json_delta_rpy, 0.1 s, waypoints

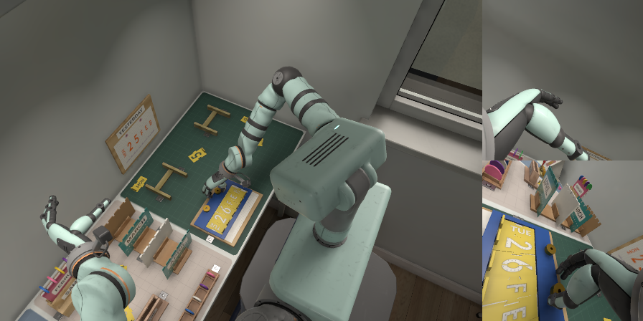R 414 -181 35, 0 -1 -100, 71 70 0, 32, tips 8 14 105, 20 59 105, 6 59 105. L 451 201 587, 44 -85 -28, -89 -45 -1, 81, tips 13 10 103, 18 -89 104, 3 -89 105. Base. Camera 38 335 1196, 26 -49 -83, -88 -47 0

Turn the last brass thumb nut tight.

{"right": {"position": {"x": 2.6, "y": 7.6, "z": -0.2}, "rotation": {"roll": -0.2, "pitch": 0.4, "yaw": 0.0}, "grip": 0.38, "thumb": {"thumb_x": 4.7, "thumb_y": 2.1, "thumb_z": -0.3}, "index": {"index_x": -0.1, "index_y": -0.2, "index_z": 0.0}, "middle": {"middle_x": 0.0, "middle_y": 0.1, "middle_z": 0.0}}, "left": {"position": {"x": 0.7, "y": 0.4, "z": -0.3}, "rotation": {"roll": 0.2, "pitch": 0.2, "yaw": 0.1}}, "base": {"forward": 0.0, "left": 0.1, "turn_left": 0.0}}
